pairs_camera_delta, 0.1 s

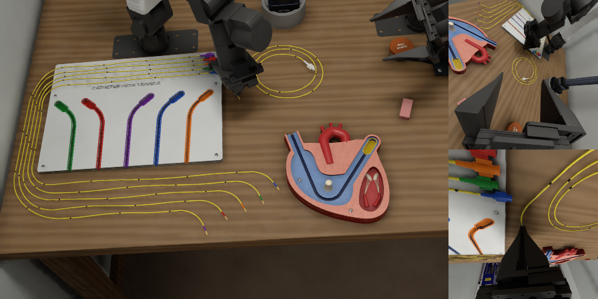R 25 -124 1183, 23 75 62, 92 -38 12, 1. L 290 -205 1032, -84 29 45, -26 -96 13, 75. Camera 966, -11 -51 -85

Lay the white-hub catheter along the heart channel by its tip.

R: position x=+16 y=+7 z=-18 rotation rx=-2.2 ry=+0.6 rz=-0.6 grip=-1 | L: position x=+0 y=+0 z=+0
